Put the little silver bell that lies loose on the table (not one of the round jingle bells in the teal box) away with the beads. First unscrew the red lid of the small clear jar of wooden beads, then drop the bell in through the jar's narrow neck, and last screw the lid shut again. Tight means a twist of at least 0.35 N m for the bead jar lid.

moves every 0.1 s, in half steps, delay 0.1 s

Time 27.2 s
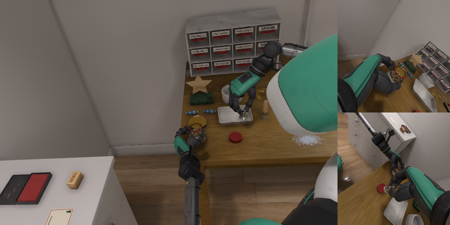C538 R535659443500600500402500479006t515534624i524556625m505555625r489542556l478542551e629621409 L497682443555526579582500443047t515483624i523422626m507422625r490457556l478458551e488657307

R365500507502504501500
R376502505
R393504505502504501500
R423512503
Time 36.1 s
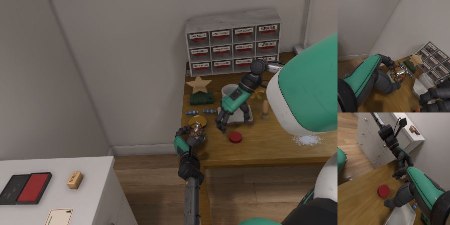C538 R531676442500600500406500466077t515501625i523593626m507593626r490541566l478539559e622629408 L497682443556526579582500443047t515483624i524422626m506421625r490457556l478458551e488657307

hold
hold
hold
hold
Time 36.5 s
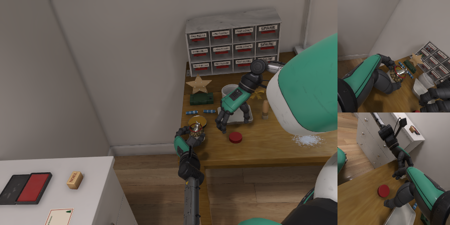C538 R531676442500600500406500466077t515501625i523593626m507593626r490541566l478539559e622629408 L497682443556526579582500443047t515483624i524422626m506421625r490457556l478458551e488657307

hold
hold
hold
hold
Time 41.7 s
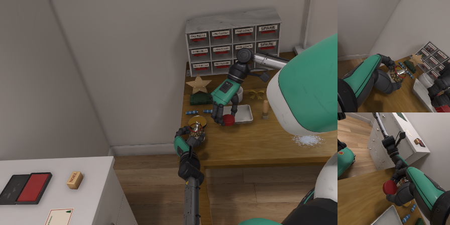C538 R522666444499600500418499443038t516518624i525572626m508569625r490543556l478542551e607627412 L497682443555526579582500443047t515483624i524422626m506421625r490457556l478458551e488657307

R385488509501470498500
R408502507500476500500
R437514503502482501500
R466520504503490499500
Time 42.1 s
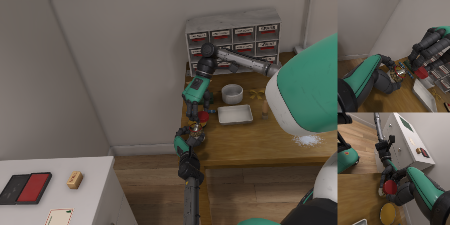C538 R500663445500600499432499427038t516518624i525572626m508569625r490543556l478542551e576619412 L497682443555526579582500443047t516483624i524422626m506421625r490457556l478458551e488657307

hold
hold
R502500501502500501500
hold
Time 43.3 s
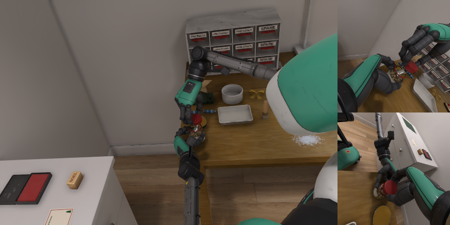C538 R496665446500600500436500423038t516518624i525572626m508569625r490543556l478542551e568615409 L497682443555526579582500443047t516483624i524422626m506421625r490457556l478458551e488657307

hold
hold
hold
hold
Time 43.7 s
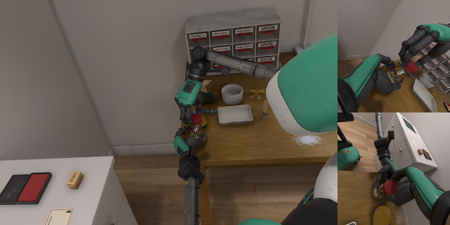C538 R496665446500600500436500423038t516518624i525572626m508569625r490543556l478542551e568615409 L497682443555526579582500443047t515483624i523421626m506421625r490457556l478458551e488657307

hold
Rt507546481
hold
hold
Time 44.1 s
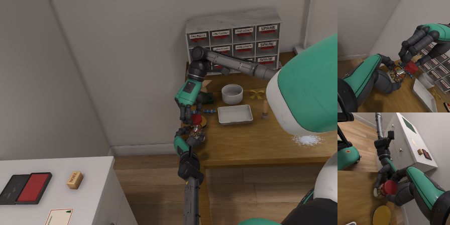C538 R496665446500600500436500423038t517518624i525572626m508569625r490543556l478542551e568615409 L497682443556526579582500443047t515483624i523421626m506421625r490457556l478458551e488657307

hold
hold
hold
hold
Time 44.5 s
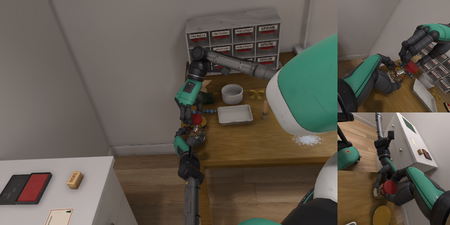C538 R496665446500600500436500423038t519518624i525572626m508569625r490543556l478542551e568615409 L497682443556526579582500443047t515483624i523421626m506421625r490457556l478458551e488657307

R497504501t503547481m498480491
R493508500
R492514502
R494518501
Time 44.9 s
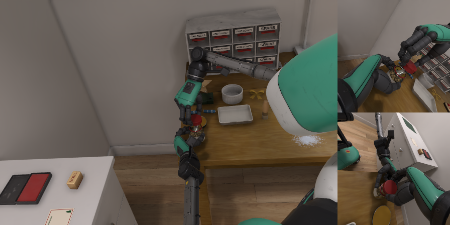C538 R495666446500600500436500423038t517518624i525572626m507569625r490543556l478542551e565615408 L497682443555526579582500443047t515483624i523421626m506421625r490457556l478458551e488657307

R499522502
R500520500
R500518500
R500516500
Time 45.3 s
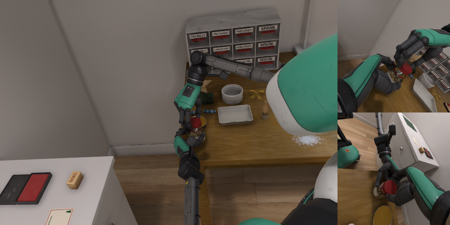C538 R495670446500600500436500424038t517518624i525572626m507569625r490543556l478542551e564615407 L497682443556526579582500442047t515483624i523421626m506421625r490457556l478458551e488657307

R500512500
hold
hold
hold
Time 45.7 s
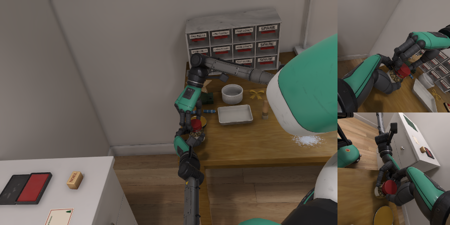C538 R495671446500600500436500423038t517518624i525572626m507569625r490543556l478542551e563615407 L497682443555526579582500443047t515483624i523421626m506421625r490457556l478458551e488657307

hold
hold
hold
hold
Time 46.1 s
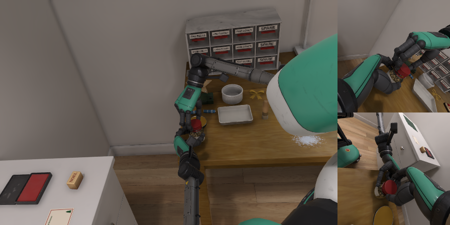C538 R495671446500600500436500423038t517518624i525572626m507569625r490543556l478542551e563615407 L497682443555526579582500443047t515483624i523421626m506421625r490457556l478458551e488657307

hold
hold
hold
hold
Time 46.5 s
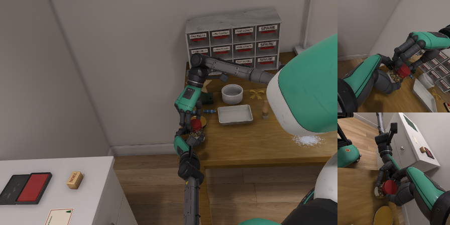C538 R495671446500600500436500423038t517518624i525572626m507569625r490543556l478542551e563615407 L497682443555526579582500443047t515483624i522421626m506421625r490457556l478458551e488657307

Lt503455482i498525494m500524492
Rt504546481
hold
hold
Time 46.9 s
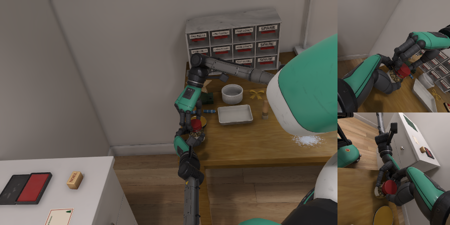C538 R495671446500600500436500423038t517518624i525572626m507569625r490543556l478542551e563615407 L497682443555526579582500443047t515483624i523421626m506421625r490457556l478458551e488657307

hold
hold
hold
hold
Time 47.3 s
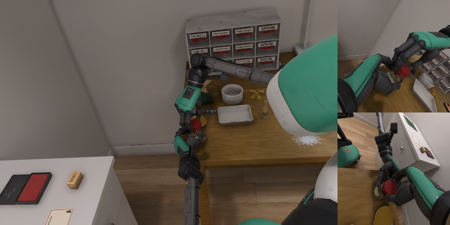C538 R495671446500600500436500423038t517518624i525572626m507569625r490543556l478542551e563615407 L497682443555526579582500443047t515483624i523421626m506421625r490457556l478458551e488657307

hold
hold
hold
hold
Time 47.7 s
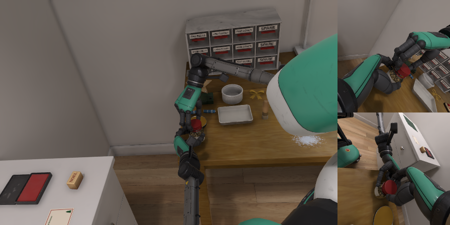C538 R495671446500600500436500423038t517518624i525572626m507569625r490543556l478542551e563615407 L497682443555526579582500443047t515483624i523421626m506421625r490457556l478458551e488657307

hold
hold
hold
hold
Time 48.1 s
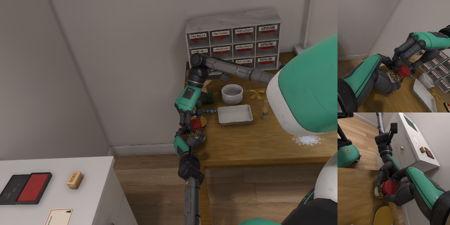C538 R495671446500600500436500423038t517518624i525572626m507569625r490543556l478542551e563615407 L497682443555526579582500443047t515483624i523421626m506421625r490457556l478458551e488657307

hold
hold
hold
hold
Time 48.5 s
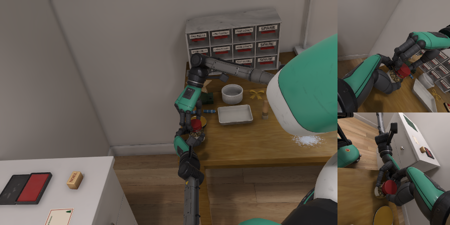C538 R495671446500600500436500423038t517518624i525572626m507569625r490543556l478542551e563615407 L497682443555526579582500443047t515483624i523421626m506421625r490457556l478458551e488657307

hold
hold
hold
hold
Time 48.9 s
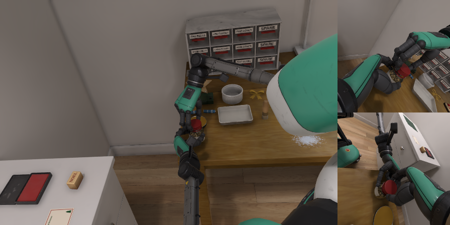C538 R495671446500600500436500423038t517518624i525572626m507569625r490543556l478542551e563615407 L497682443555526579582500443047t515483624i523421626m506421625r490457556l478458551e488657307

Rt503546481
hold
hold
hold
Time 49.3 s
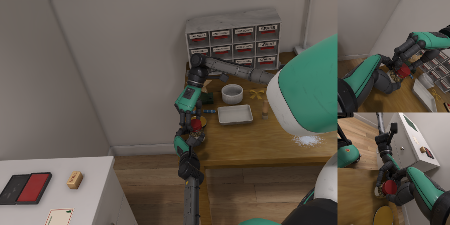C538 R495671446500600500436500423038t516518624i525572626m507569625r490543556l478542551e563615407 L497682443555526579582500443047t515483624i523421626m506421625r490457556l478458551e488657307

hold
hold
hold
hold
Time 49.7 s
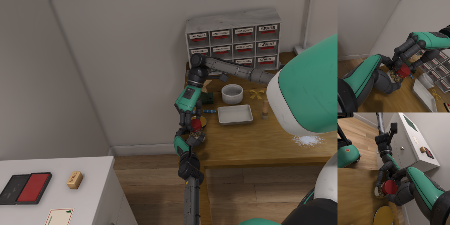C538 R495671446500600500436500423038t516518624i525572626m507569625r490543556l478542551e563615407 L496682443555526579582500443047t515483624i523421626m506421625r490457556l478458551e488657307

hold
hold
hold
hold
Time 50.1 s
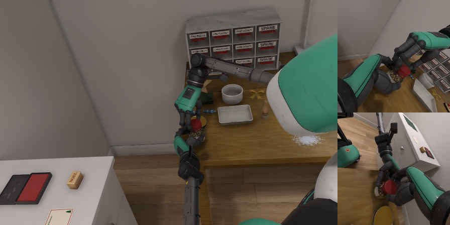C538 R495671446500600500436500423038t516518624i525572626m507569625r490543556l478542551e563615407 L497682443555526579582500443047t515483624i523421626m506421625r490457556l478458551e488657307

hold
hold
hold
hold
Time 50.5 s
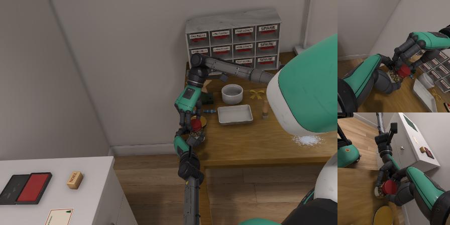C538 R495671446500600500436500423038t516518624i525572626m507569625r490543556l478542551e563615407 L497682443555526579582500443047t515483624i523421626m506421625r490457556l478458551e488657307

hold
hold
hold
hold
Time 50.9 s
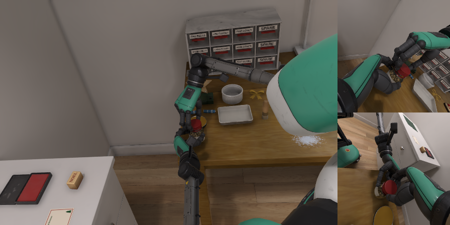C538 R495671446500600500436500423038t516518624i525572626m507569625r490543556l478542551e563615407 L497682443555526579582500443047t515483624i523421626m506421625r490457556l478458551e488657307

hold
hold
R499504502500518500500
R499504502500538500500
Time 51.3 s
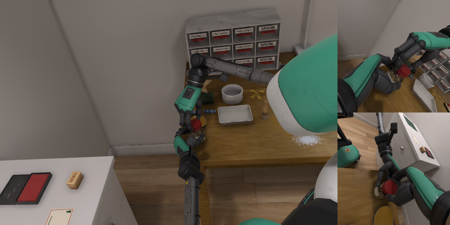C538 R495671446500600500436500423038t516518624i525572626m507569625r490543556l478542551e563615407 L497682443555526579582500443047t515483624i523421626m506421625r490457556l478458551e488657307

R502504501499560502500e603556526
R502504501499576502500
R502504501499592502500
R502504501499600502500
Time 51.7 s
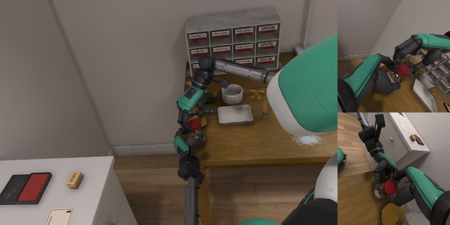C538 R495671446501600500413501451037t514518624i525572626m507569625r490543556l478542551e580624411 L496682443555526579582500443047t515483624i523421626m506421625r490457556l478458551e488657307

R502504501499604502500
R501504498499606502500 Lt505452481i498528493m499527491
R501504498499606502500t508546481
R501504498501606503500
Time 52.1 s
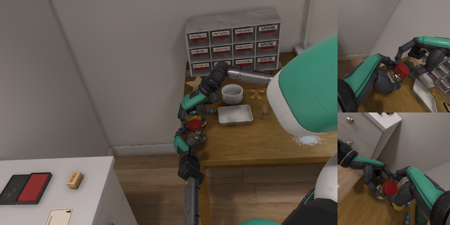C538 R496672447501600500402501519037t512518624i525571625m507569625r490543556l478542551e596629412 L496682443556526579582500443047t515483624i523421626m506421625r490457556l478458551e488657307

R501504498500606500500
R499504497500606500500t511546481
R499504497500606500500
R499504497500606500500
